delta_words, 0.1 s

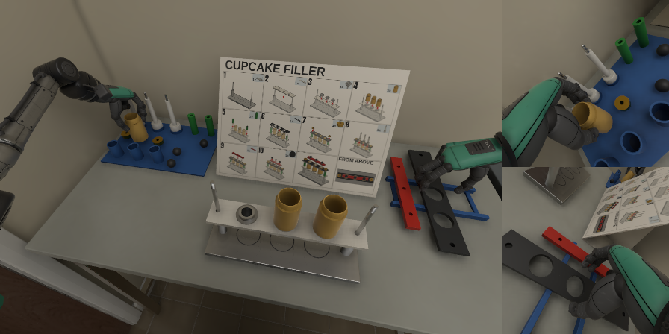R 445 471 348, 0 100 -1, -98 0 21, 64, tips 15 7 125, 24 86 126, 6 86 125, -10 40 66, -22 39 59. L -354 437 571, -1 100 1, -45 0 -89, 40, tips 15 -20 124, 24 -75 125, 6 -75 125, -10 -40 61, -21 -40 55. Base. Head 11 43. Camera 1320, -1 75 66, 100 2 0

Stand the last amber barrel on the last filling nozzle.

R right 0 open 1t500500500i500500500m500500500r500500500l500499500 L right 15 up 34 near 15 cw 1 close 15t502484497i499509498m500508498r500500498l500500498 B500500500
